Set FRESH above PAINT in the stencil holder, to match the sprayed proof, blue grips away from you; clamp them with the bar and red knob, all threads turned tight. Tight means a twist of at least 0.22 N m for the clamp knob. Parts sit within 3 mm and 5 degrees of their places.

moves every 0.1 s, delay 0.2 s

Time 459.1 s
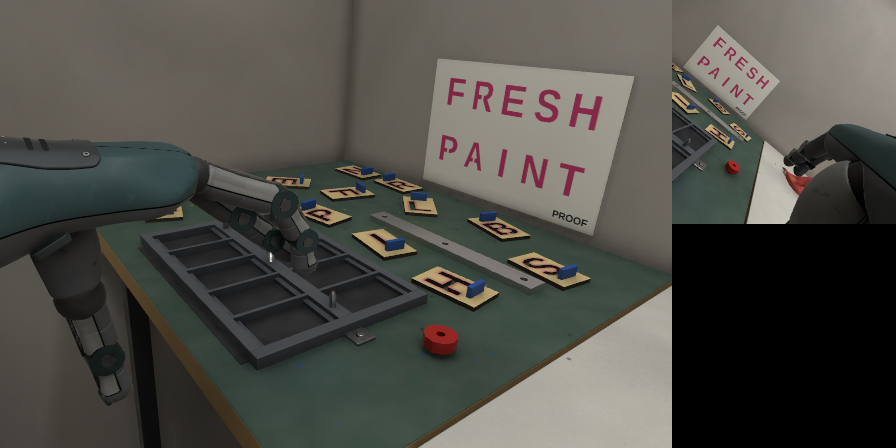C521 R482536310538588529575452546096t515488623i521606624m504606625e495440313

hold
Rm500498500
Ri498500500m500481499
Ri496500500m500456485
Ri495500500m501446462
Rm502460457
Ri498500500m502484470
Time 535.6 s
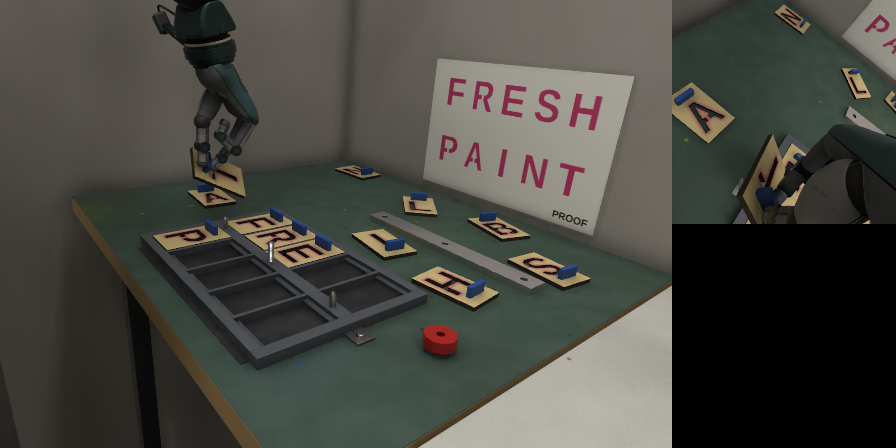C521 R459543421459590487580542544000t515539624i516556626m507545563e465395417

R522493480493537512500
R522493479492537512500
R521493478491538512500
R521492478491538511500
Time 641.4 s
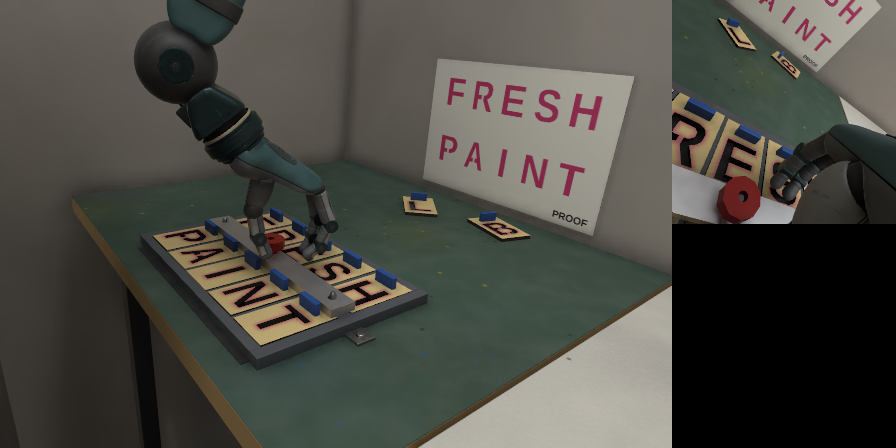C521 R490559385500600500597500526034t515522624i523570625m506572625e492424382

R488500507500497500500t506500501
R490500509500496500500t508501501
R494500508t509502501
Rt508504500
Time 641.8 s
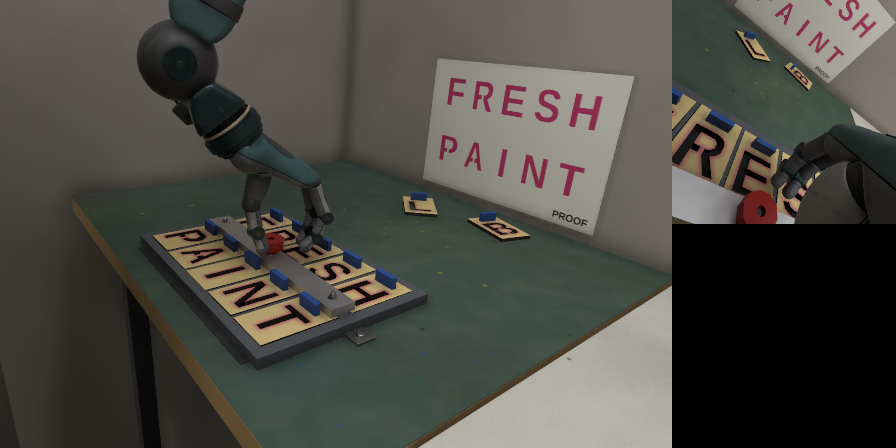C521 R487559390500600500595500532037t509520624i523572625m506572625e491424387

Rt506505500
Rt505506499
Rt504507499
Rt503507499
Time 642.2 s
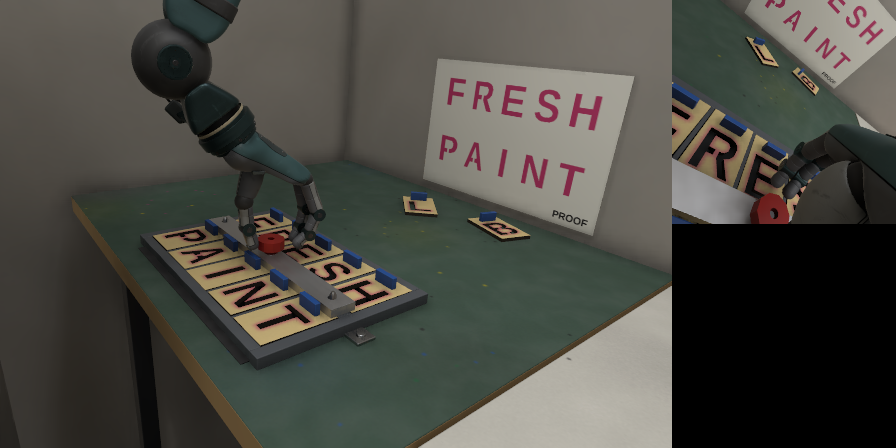C521 R485559392500600500594501534039t516518625i523572625m506573625e490424389

R501500500t502507499
Rt501508499
R501500501
R502500506500498499500t500508499
R503500512500496499500t500509499
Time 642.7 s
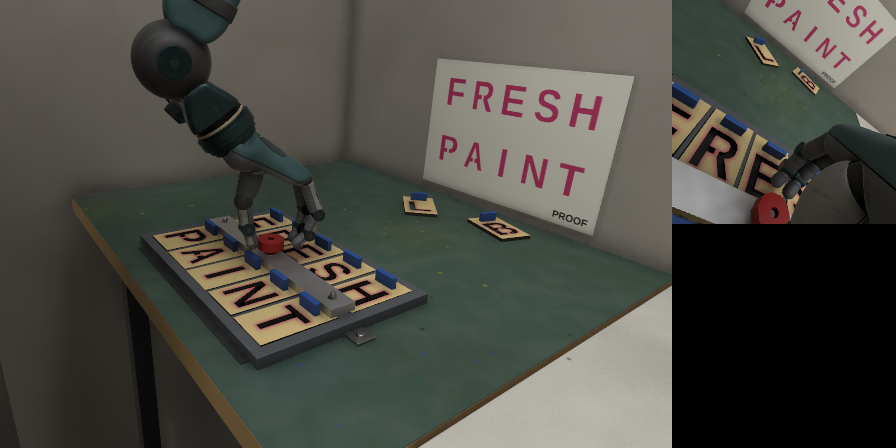C521 R485559392499600500594501534038t518519625i523572625m506573625e490424389

R507500514
R507500514500497500500t500510498
R483500512500494500500t498511498
R456500509500491499500
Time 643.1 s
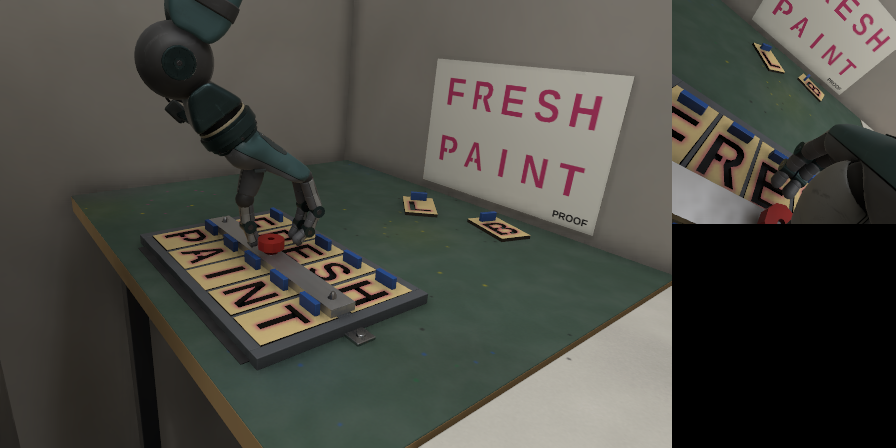C521 R485559395500600500593500538039t518518625i523572625m506573625e489424392

R463500499500496500500t498502500
R494500490500503500500t499495501
R514500486500507500500t499494501
R518500486500507500500t499495501
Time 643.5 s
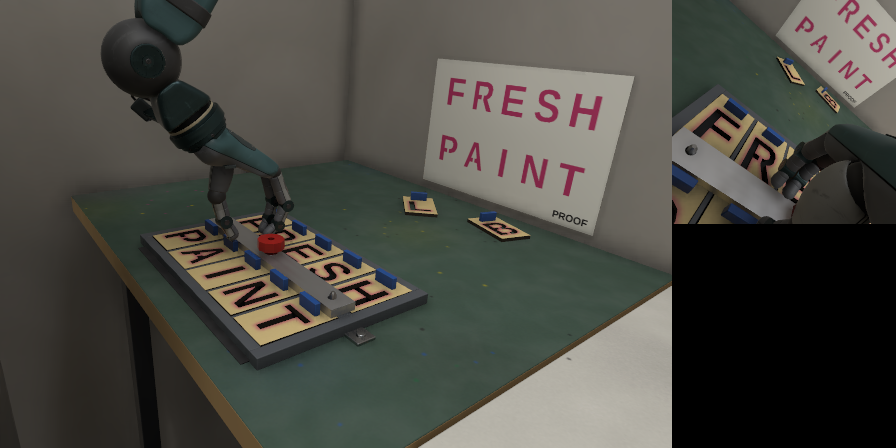C521 R474559397500600500589500545029t516528623i523572625m506573625e486427399

R513500482500508500500
R509500476500510500500m498494499
R502501474500509500500
R498501476500508501500i500496500m499493498
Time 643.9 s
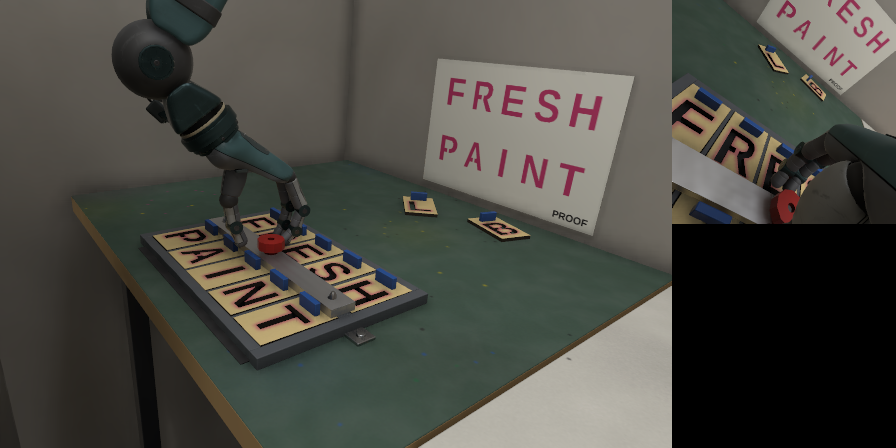C521 R480559393500600500593500537038t515522625i523572625m507577626e489426392

R511501484499506501500i499493500m500499500
R528500493499504500500i499491500
R527500506500500500500m501502501
R513500516500496500500i500499500
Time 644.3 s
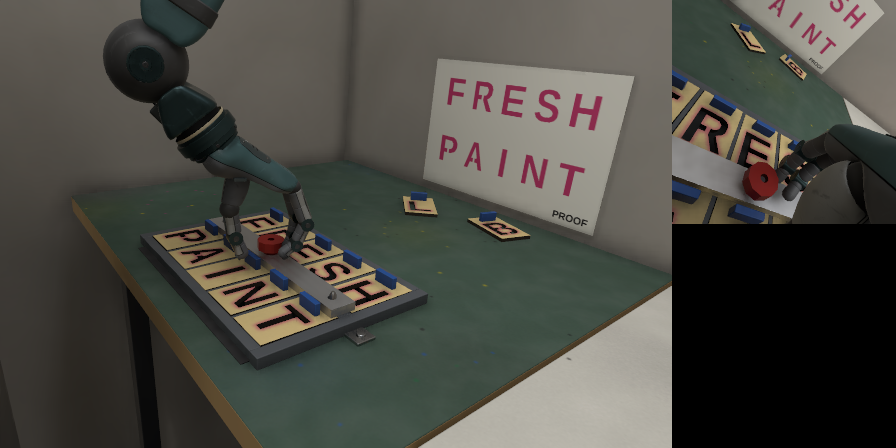C521 R483559384500600500597500526036t515521625i524575626m506570625e492426383

R498500516500495500500i500502500m500501500
R490499509500496500500
R488499507500497500500t506500500
R490500510500496500500t508501500
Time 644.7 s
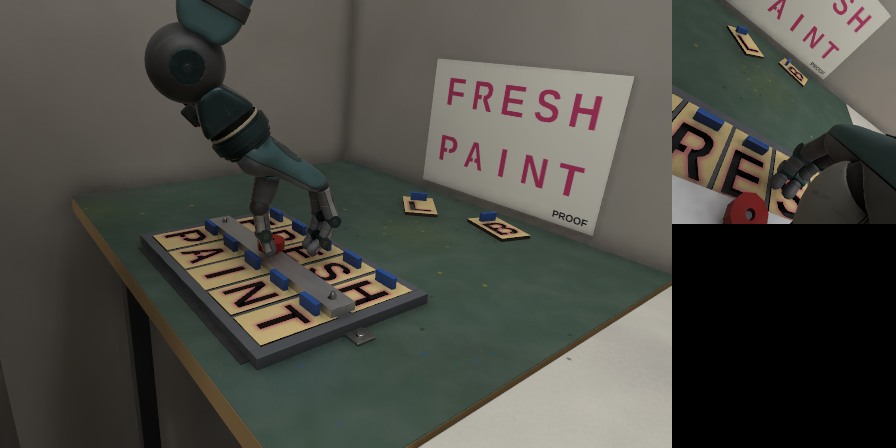C521 R489559389500600500596500529035t510521624i524571626m507572626e491423385

R494500514500495500500t509502500
R499500515500495500500
R505500515500496500500t507506499
R506500513501497500500t504508499
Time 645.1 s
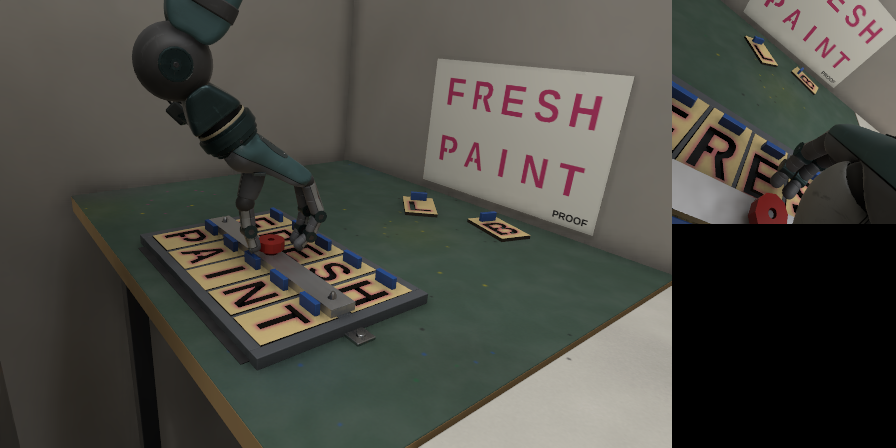C521 R485559392500600500594500535040t513517625i524572626m506572625e490424390

R482500511501494499500t502509499
R455500508500491500500t499508499
R463500499500495500500t497502500
R494499490500503500500t496498500
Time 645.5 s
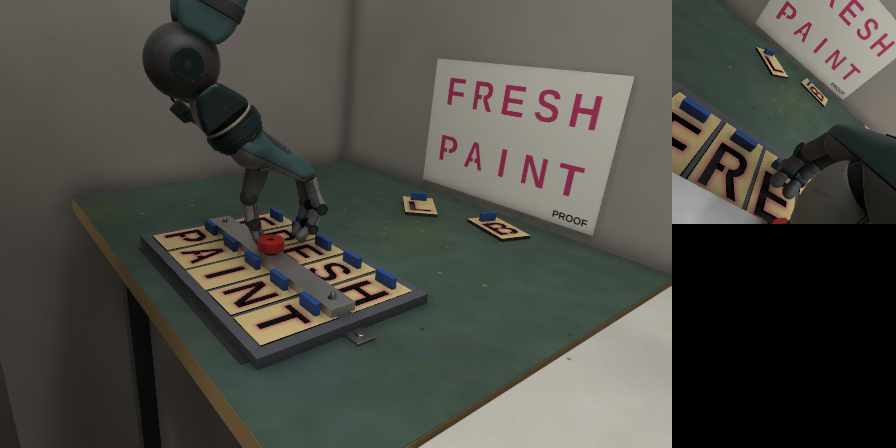C521 R484559397500600500591500541036t520522624i524572626m506572625e488424395

R514500487501507500500
R518500487501507500500t498498500
R513500481500508501500
R509500475500510501500m498495499
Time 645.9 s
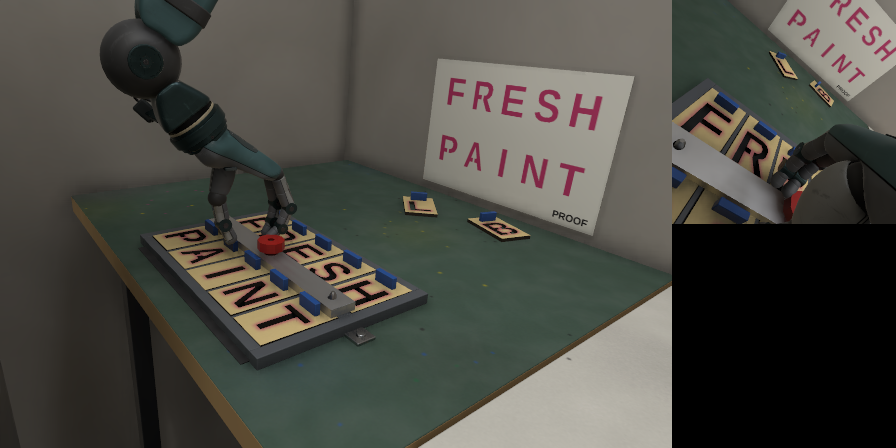C521 R477559395500600500591500541036t516523624i524572626m508575626e487427396

R502501473500509500500
R498501476500508500500i499496499m499494498
R511501484499506501500t500499500i499493499m500499499
R528500493499504501500i499491499m501501500
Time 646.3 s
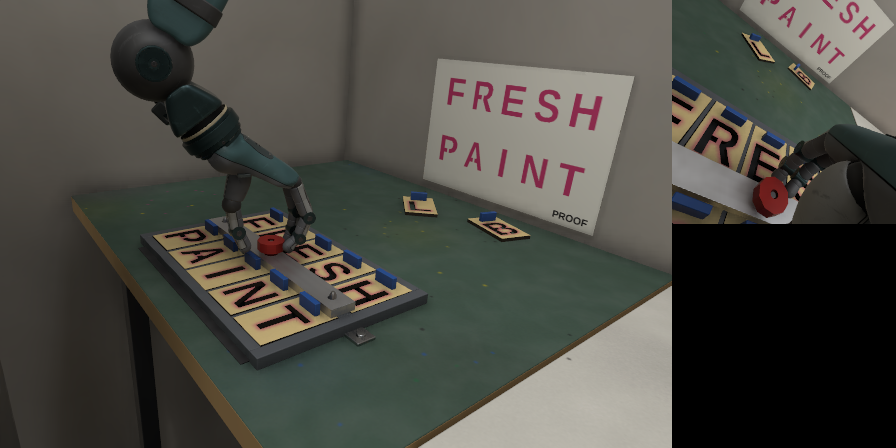C521 R482559388500600500595500530038t515522624i525578626m506573625e491427387

R527500506500500500500i500496500
R513500517500495500500i500500501
R498500516500494500500i500501500
R490499509500496499500i500501500
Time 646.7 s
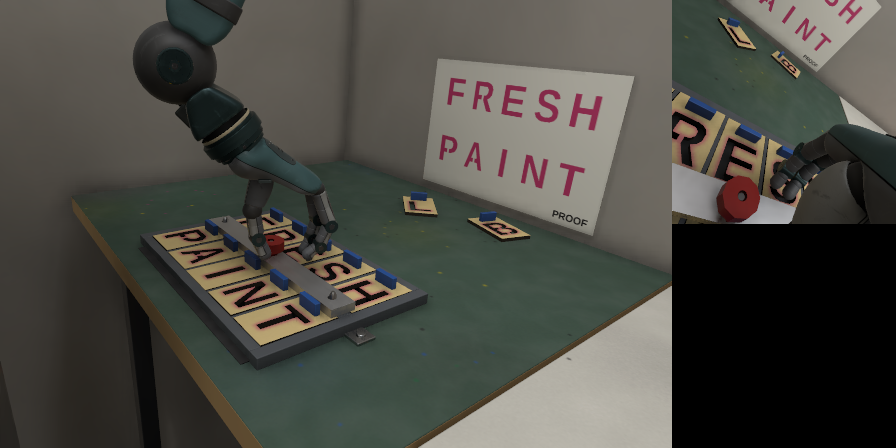C521 R489559385500600500597500525035t515521624i524571625m507572625e492424382

R488500507500497500500
R490500509500496500500t507502501
R493500508t508503501
Rt509505501
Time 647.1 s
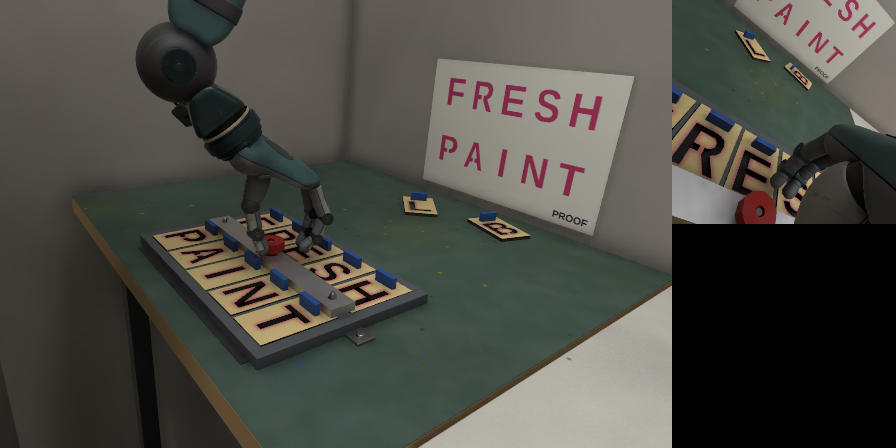C521 R487559390500600500595500532037t510519624i524572626m507572625e491424387

hold
Rt505506500
Rt504506499
hold
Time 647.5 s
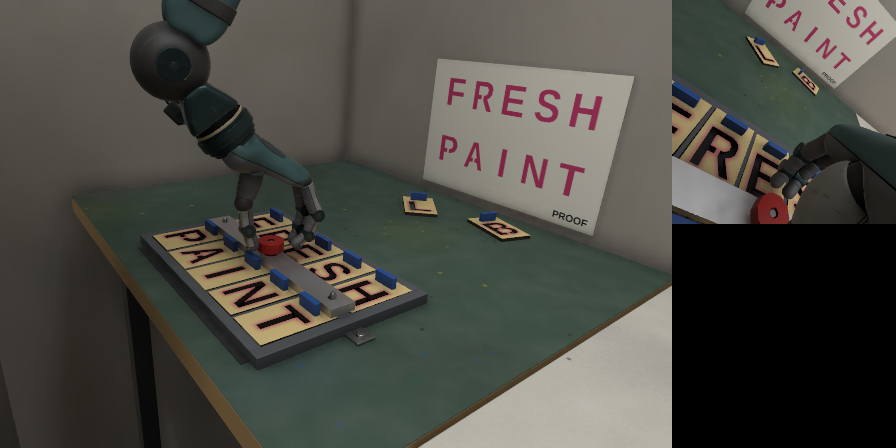C521 R485559392500600500594500535038t516519625i524572626m507572625e490425390

Rt502506499
Rt501507499
R502500502500500500500t501507499
R503500508500498500500t500507498
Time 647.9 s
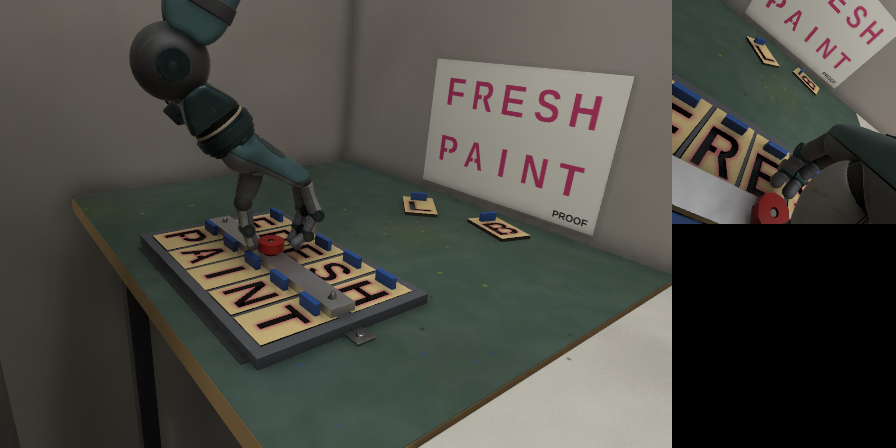C521 R485559392500600500594500535037t518519625i524572626m507572625e490425390

R504500513500497499500
R508500514500497499500t500509498
R502499513500496500500
R474499511500493500500t498510498
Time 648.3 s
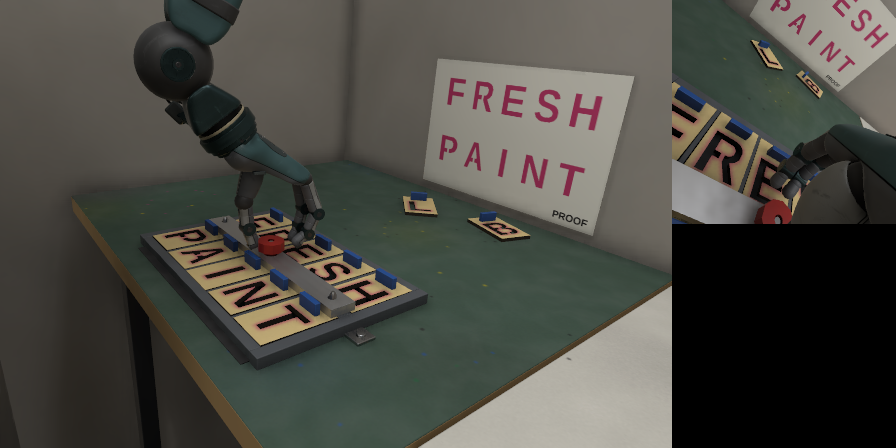C521 R485560394500600500593500537039t517518625i524572626m507572625e489424392

R455500506500492500500t497509499
R471500496500498500500t498499501
R501500489500504500500t499495502
R516500487500507500500t499494501
